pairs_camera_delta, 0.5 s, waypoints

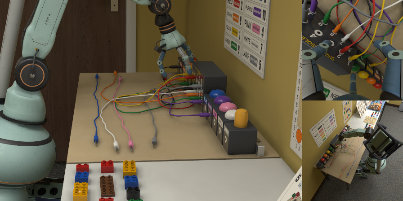R 113 -117 1868, 33 89 30, -37 -17 91, 123, tips 0 -65 147, 56 33 146, -67 41 143. Base. Camera 1292, 1 -96 -29

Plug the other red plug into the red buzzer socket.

position x=-19 y=-16 z=+54 rotation rx=-5.1 ry=-15.8 rz=+0.1 grip=-8 thumb thumb_x=+0 thumb_y=+0 thumb_z=+0 index index_x=+0 index_y=+0 index_z=+0 middle middle_x=+10 middle_y=-9 middle_z=+4 | base forward=+0 left=+0 turn_left=+0.0
